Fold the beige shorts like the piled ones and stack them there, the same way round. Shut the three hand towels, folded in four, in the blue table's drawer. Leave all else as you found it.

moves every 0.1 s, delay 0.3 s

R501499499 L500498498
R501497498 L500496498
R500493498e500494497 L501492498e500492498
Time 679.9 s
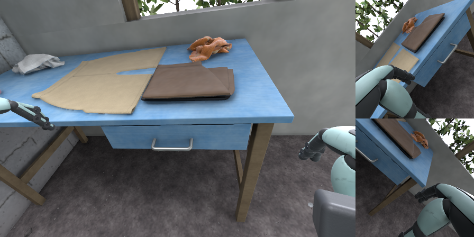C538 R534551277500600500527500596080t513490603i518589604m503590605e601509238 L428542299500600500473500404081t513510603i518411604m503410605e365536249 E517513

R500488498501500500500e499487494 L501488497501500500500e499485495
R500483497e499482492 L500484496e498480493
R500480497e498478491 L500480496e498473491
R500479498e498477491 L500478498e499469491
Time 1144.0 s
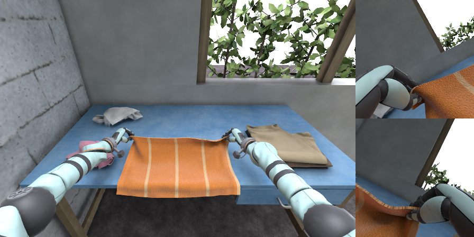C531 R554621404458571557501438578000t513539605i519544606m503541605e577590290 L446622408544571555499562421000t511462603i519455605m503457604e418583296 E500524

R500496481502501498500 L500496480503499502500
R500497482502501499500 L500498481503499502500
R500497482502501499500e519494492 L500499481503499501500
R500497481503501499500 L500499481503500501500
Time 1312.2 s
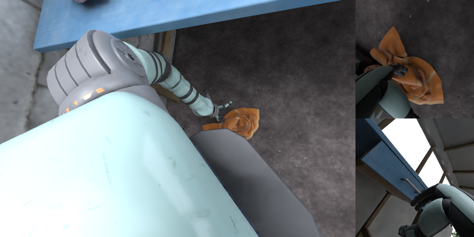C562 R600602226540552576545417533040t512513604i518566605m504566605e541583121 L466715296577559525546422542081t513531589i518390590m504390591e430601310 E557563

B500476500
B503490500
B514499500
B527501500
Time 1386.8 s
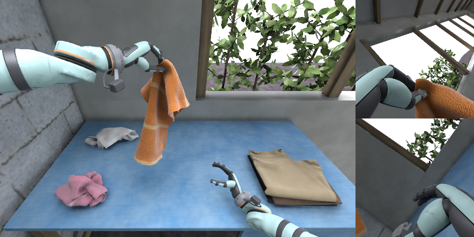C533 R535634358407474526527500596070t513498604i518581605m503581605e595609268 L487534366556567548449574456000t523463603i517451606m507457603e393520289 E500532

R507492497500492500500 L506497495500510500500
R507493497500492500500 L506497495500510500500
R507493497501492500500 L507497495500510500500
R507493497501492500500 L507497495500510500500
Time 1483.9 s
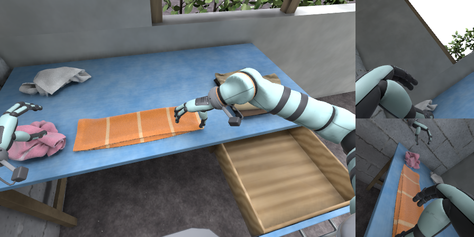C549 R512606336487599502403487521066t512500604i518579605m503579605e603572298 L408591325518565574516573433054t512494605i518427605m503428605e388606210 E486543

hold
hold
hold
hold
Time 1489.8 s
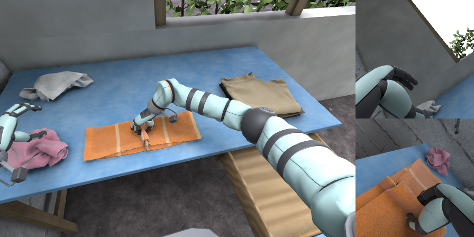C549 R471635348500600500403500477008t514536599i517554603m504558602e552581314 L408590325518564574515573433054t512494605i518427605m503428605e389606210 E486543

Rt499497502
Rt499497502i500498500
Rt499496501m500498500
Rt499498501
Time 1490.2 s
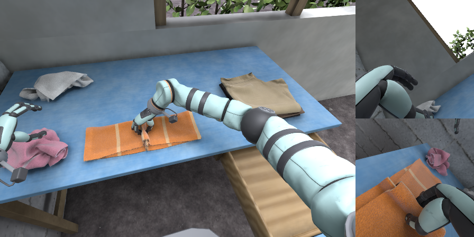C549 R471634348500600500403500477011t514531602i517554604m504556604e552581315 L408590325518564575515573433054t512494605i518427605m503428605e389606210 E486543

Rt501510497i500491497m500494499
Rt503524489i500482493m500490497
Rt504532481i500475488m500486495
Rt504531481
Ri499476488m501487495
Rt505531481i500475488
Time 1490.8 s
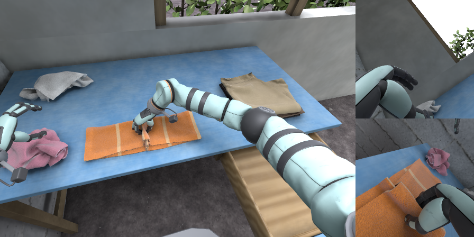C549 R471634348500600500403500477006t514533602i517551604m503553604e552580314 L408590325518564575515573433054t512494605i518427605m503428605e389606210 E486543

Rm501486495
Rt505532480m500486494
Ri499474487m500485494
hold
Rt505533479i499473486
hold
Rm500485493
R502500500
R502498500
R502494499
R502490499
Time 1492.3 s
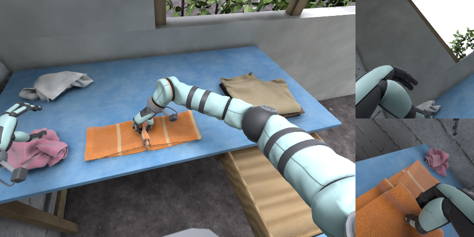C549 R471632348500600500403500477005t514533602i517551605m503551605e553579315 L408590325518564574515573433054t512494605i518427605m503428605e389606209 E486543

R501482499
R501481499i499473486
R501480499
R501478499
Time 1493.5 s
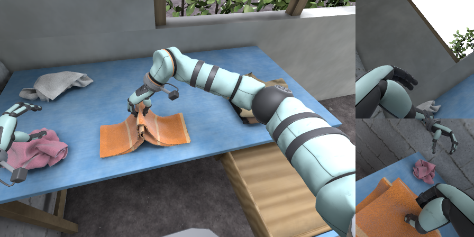C549 R471606348500600500403500477005t514533602i517551605m504551605e557565320 L408590325518564574515573433054t512494605i518427605m503428605e389606209 E486543

R502474499
R502474499
R502473498
R502473498t505536477
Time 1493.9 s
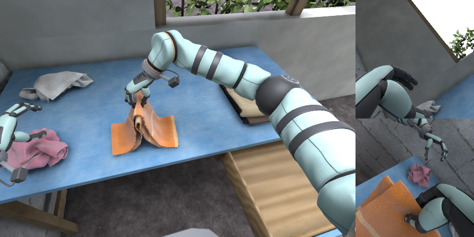C549 R471595348500600500403500477005t514533603i517551605m501551605e557559321 L408590325518564574515573433054t512494605i518427605m503428605e389606209 E486543

R503473498
R503472498
R503472498
R504473498i499471484
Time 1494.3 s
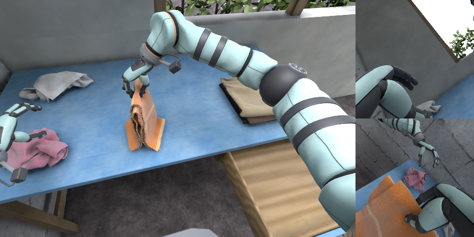C549 R472584347500600500403500477005t513533603i517551605m499550605e557553322 L408590325518564574515573433054t512494605i518427605m503428605e389606209 E486543

R503477498
R502484498
R502491498
hold
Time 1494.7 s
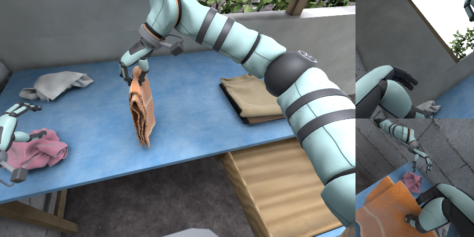C549 R473572347500600500403500477005t513533603i517551605m499550605e557547322 L408590325518564574515573433054t512494605i518427605m503428605e389606209 E486543

hold
hold
hold
hold
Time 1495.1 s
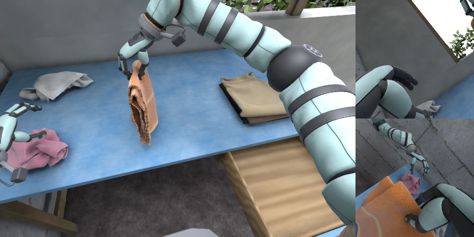C549 R473569346500600500403500477005t514533603i517551605m500550605e557545322 L408590325518564574515573433054t512494605i518427605m503428605e389606209 E486543

hold
R502499499
hold
hold
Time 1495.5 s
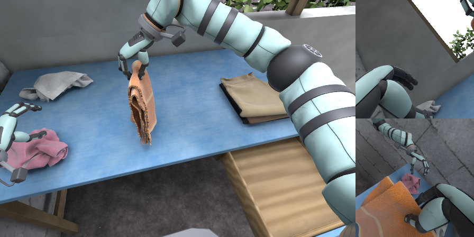C549 R473569346500600500403500477005t514533603i517551605m500550605e557545322 L408590325518564574515573433054t512494605i518427605m503428605e389606209 E486543

hold
hold
hold
hold
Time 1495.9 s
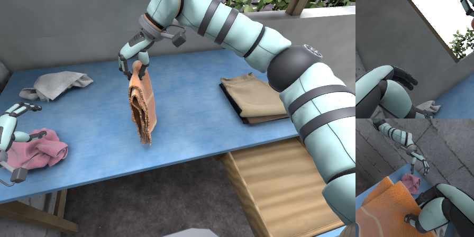C549 R474570346500600500403500477005t514533603i517551605m500550605e558546322 L408590325518564574515573433054t512494605i518427605m503428605e389606209 E486543

hold
hold
hold
hold
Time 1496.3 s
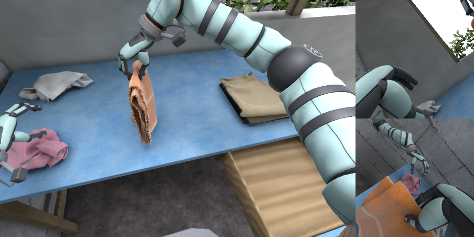C549 R474570346500600500403500477005t514533603i517551605m500550605e558546322 L408590325518564574515573433054t512494605i518427605m503428605e389606209 E486543

hold
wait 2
R508498498
R517498497
R527498496500500499500
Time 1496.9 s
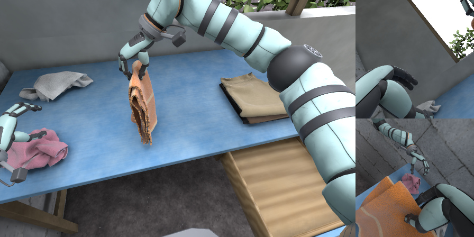C549 R474570346500600500403500477005t514533603i517551605m500550605e558546322 L408590325518564574515573433054t512494605i518427605m503428605e389606209 E486543

R534498495
R536498495500500499500
R536498494
R535498494500500499500
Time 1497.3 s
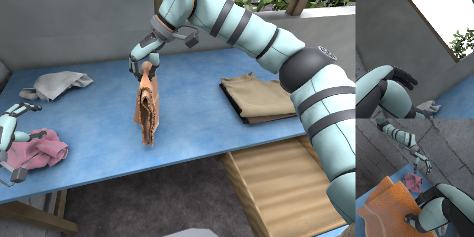C549 R484570345501600500403501477005t514533603i517551605m500550605e568546321 L408590325518564574515573433054t512494605i518427605m503428605e389606209 E486543

R535498494500500498500
R535498493500500498500e526502490
R535498492
R535498492500500499500
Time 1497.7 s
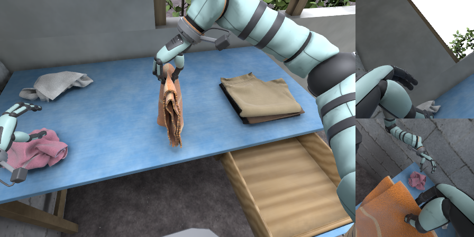C549 R499569343503600501403503477005t514533603i517551605m500550605e581546317 L408590325518564574515573433054t512494605i518427605m503428605e389606209 E486543

R535499492500500498500
R535498492
R535498492500499498500
R534498491
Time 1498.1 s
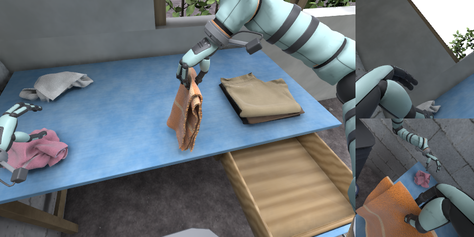C549 R514570339504600501403505477005t514533603i517550605m500550605e594546311 L408591325518564574515573433054t512494605i518427605m503428605e389606209 E486543

R534499491500500498500
R534499490
R534499489500500498500
R534499488500500498500
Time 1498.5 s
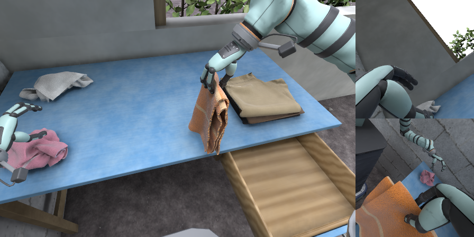C549 R530570336507600502403507477005t514532603i517550605m500550605e605544302 L408591325518564574515573433054t512494605i518427605m503428605e389606210 E486543

R534499487500500498500
R534500487500500497500
R534500487
R533501486500500498500
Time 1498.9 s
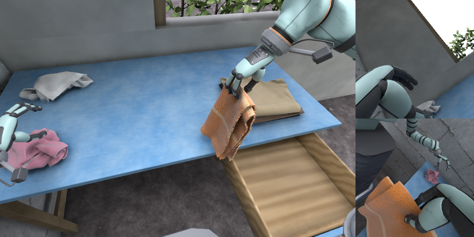C549 R545570331509600503403509477005t514532603i517550605m500550605e615539290 L408591325518564574515573433054t512494605i518427605m503428605e388606210 E486543

R533501486500500497500
R533501487
R532501487500500498500
R532502487501500497500
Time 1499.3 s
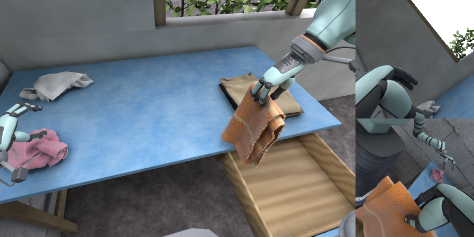C549 R560571325512599503403513477005t514532603i517550605m500550605e621529275 L408591325518564574515573433054t512494605i518427605m503428605e388606210 E486543

R531502489
R531502490500500498500
R531502491500500497500t505537476
R531503493
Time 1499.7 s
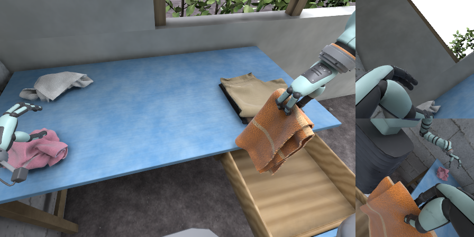C549 R574573320515599504404515477005t514532603i517550605m500550605e620515262 L408591325518564575515573433054t512494605i518427605m503428605e388606210 E486543

R531504493500500498500
R531505493
R531506494500500498500e499497493
R531507494e500499495
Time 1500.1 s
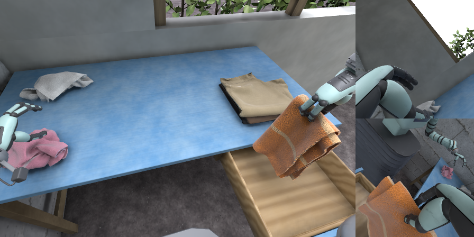C549 R588575317517598504404518477005t514532603i517550605m500550605e618509255 L408591325518564574515573433054t512494605i518427605m503428605e388606210 E486543

R531507495501500498500e500499496
R530508495
R529509495500500498500
R528509496500500497500
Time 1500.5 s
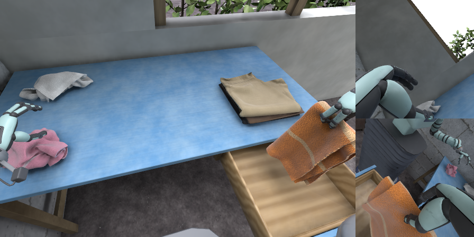C549 R602578315519598505405519477005t514532603i517550605m500550605e617508252 L407590325518564574515573433054t512494605i518427605m503428605e388606210 E486543

R527509497
R526510497501500498500
R525510497501500498500
R523510498
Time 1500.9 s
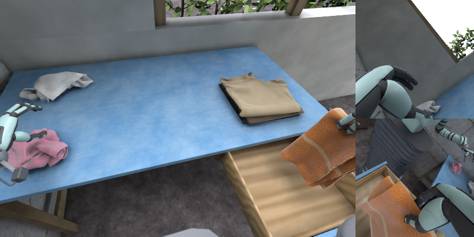C549 R615583313521598505405521477005t514532603i517550605m500549605e618508253 L407591325518564574515573433054t512494605i518427605m503428605e388606210 E486543

R521510499500500498500
R519510499
R518510499
R518511499
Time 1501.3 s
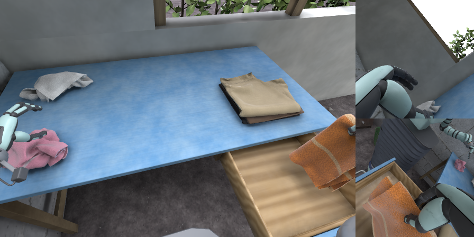C549 R624588313522597505405523477005t514532603i517550605m500549605e618510255 L407591325518564574515573433054t512494605i518427605m503428605e388606210 E486543

R518512499
R516512500501500499500
R516512500501500498500
R515513499
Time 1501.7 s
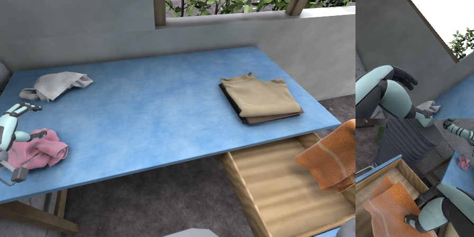C549 R634595313523597505405523477005t514532603i517550605m500549605e620515259 L407591325518564574515573433054t512494605i518427605m503428605e388606210 E486543

R514514500
R513514500
R511514500
R508510500
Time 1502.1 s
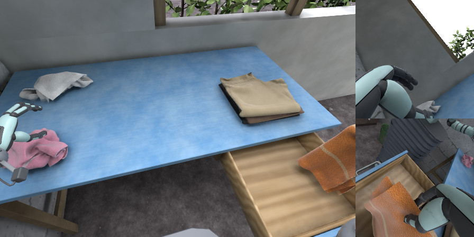C549 R641601313524597506406525477005t514532603i517550605m500549605e622520262 L407591325518564574515573433054t512494605i518427605m503428605e388606210 E486543

R505505500
R501501500
R500499499
R499498499500500499500
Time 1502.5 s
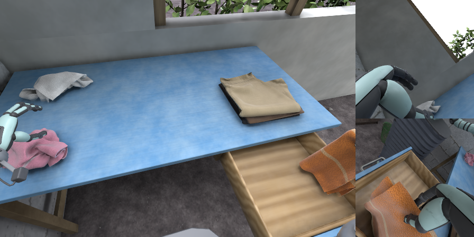C549 R645607313524597506406525477005t514532603i517550605m500549605e623524265 L407590325518564574515573433054t512494605i518427605m503428605e388606210 E486543

hold
hold
hold
hold
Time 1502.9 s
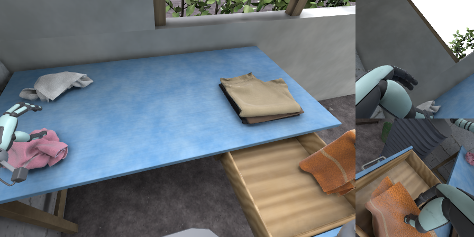C549 R645607314525597506406526477005t514532603i517550605m500549605e623525265 L407591325518564574515573433054t512494605i518427605m503428605e388606210 E486543

R499497498
R498497498
hold
hold
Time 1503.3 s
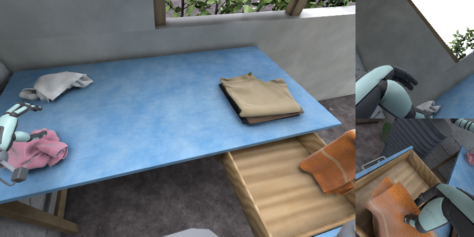C549 R645607313525597506406526477005t514532603i517550605m500549605e623524265 L407591325518564574515573433054t512494605i518427605m503428605e388606210 E486543

hold
E499501
E484504
E455509
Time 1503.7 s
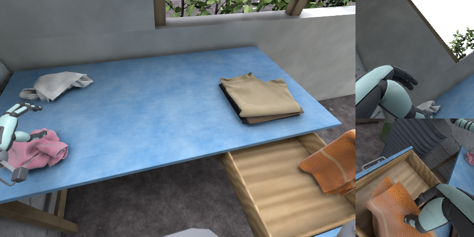C549 R645607313525597506406526477005t514532603i517550605m500549605e623524265 L407591325518564574515573433054t512494605i518427605m503428605e388606210 E486543

E424515
E406519
E409518
E433513
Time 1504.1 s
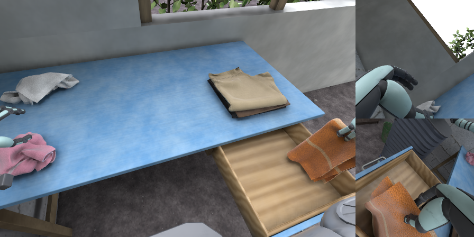C551 R630607336524597509411526463005t514532603i517550605m500549605e616524284 L394590311506564576526573437054t512494605i518427605m503428605e393606194 E477545

hold
hold
hold
hold
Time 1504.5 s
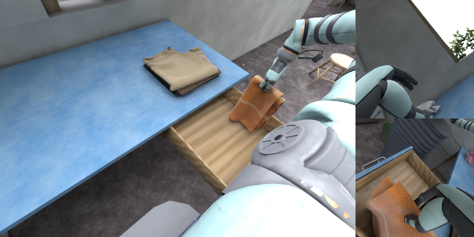C553 R589606374519597516427526436005t514532603i517550605m500549605e592523321 L374590275481564574544573448054t512494605i518427605m503428605e410605164 E458548

hold
hold
hold
hold
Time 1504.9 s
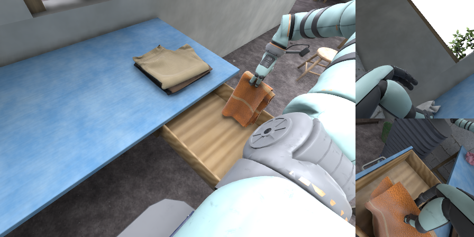C553 R587606376519597517428526435005t514532603i517550605m500549605e591523322 L373590272480564574545573449054t512494605i518427605m503428605e411605162 E457549

hold
hold
hold
hold
R498501498501500500500
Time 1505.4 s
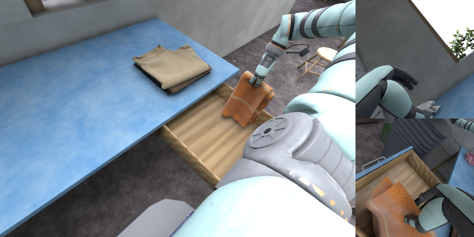C553 R587606376519597517428526435005t514532603i517550605m500549605e591523322 L373590272480564574545573449054t512494605i518427605m503428605e411605162 E457549

R497504496
R496508494501500499500
R494511493
R493512492501501499500
R492512492502500499500
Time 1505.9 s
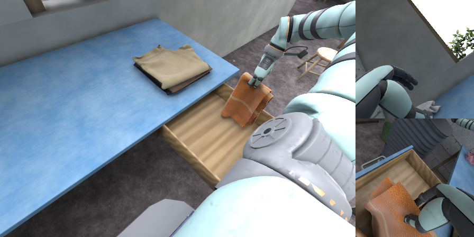C553 R586609375520596518429527435005t514532603i517550605m500549605e591523322 L373590272480564574545573449054t512494605i518427605m503428605e411605162 E457549

R491511491502500499500
R491511490501500499500
R490512489501500499500
R489512488502500499500
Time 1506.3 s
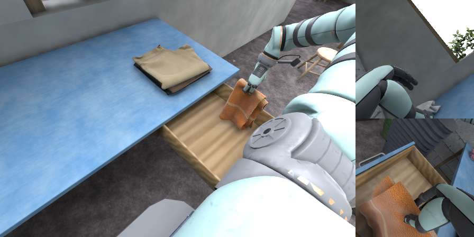C553 R583614372521596519429529436005t514532603i517550605m500549605e591523322 L373590272480564574545573449054t512494605i518427605m503428605e411605162 E457549

R488512488502500498500
R487512487t505538476
R487512487501500499500
R487512487501500499500
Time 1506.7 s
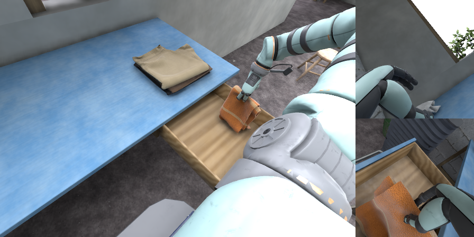C553 R578621367524595521430532437005t514532603i517550605m500549605e591523322 L373590272480564574545573449054t512494605i518427605m503428605e411605162 E457549

R487512487501500499500
R488512487501500499500
R488512487501500499500
R488512488502500499500m504486493
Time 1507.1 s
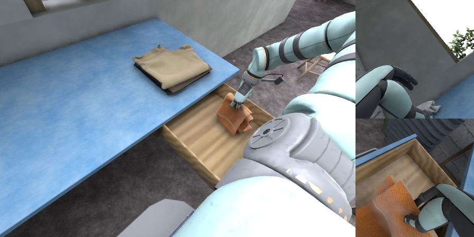C553 R572627362526594523430534437005t514532604i517550605m500549605e591525323 L373590272480564574545573449054t512494605i518427605m503428605e411605162 E457549

R488512488
R488512488501500499500
R488512488501500499500
R489511488501500499500
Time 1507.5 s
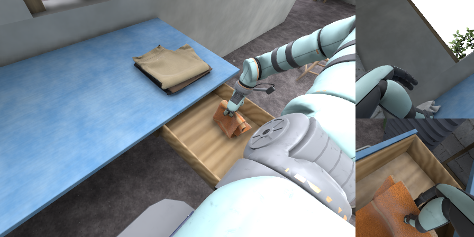C553 R566634357527593525431537438005t514532604i518550605m501549605e591527324 L373590272480564574545573449054t512494605i518427605m503428605e411605162 E457549

R492508490501500499500
R494505493
hold
hold
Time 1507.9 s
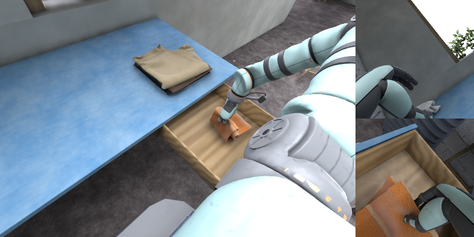C553 R562639353529592526432539438005t514532604i518549605m501549605e591531326 L373590272480564574545573449054t512494605i518427605m503428605e411605162 E457549

hold
hold
hold
R501499499
